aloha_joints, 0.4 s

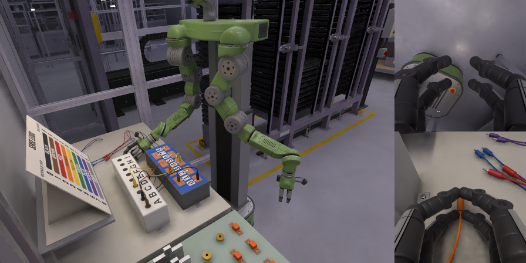R joints -14 -38 32 90 -42 -38 159, 510 -201 847, 88 -22 -42, -24 -97 0, 0, tips 18 -6 146, 18 5 146, -18 9 146, -18 -9 147. L joints 105 -31 56 48 155 86 -102, 3 490 669, 0 1 -100, 89 47 0, 24, tips 18 20 146, 18 -20 147, -18 -20 147, -18 20 147. Torso joints 739. Base. Camera 896 886 1586, -56 -67 -49, -74 67 -6
[1.830, -0.536, 0.976, 0.836, 2.704, 1.507, -1.785, 0.19, 0.018, 0.020, 0.146, 0.018, -0.020, 0.147, -0.018, -0.020, 0.147, -0.018, 0.020, 0.147, -0.240, -0.659, 0.557, 1.565, -0.735, -0.656, 2.780, 0.00, 0.018, -0.006, 0.146, 0.018, 0.005, 0.146, -0.018, 0.009, 0.146, -0.018, -0.009, 0.147, 0.739, 0.000, 0.000, 0.000]

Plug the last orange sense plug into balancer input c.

[1.829, -0.537, 0.976, 0.836, 2.704, 1.508, -1.785, 0.19, 0.018, 0.020, 0.146, 0.018, -0.020, 0.147, -0.018, -0.020, 0.147, -0.018, 0.019, 0.147, -0.238, -0.659, 0.557, 1.562, -0.733, -0.656, 2.776, 0.00, 0.018, 0.004, 0.141, 0.018, -0.009, 0.139, -0.018, -0.006, 0.139, -0.018, 0.008, 0.139, 0.739, 0.000, 0.000, 0.000]
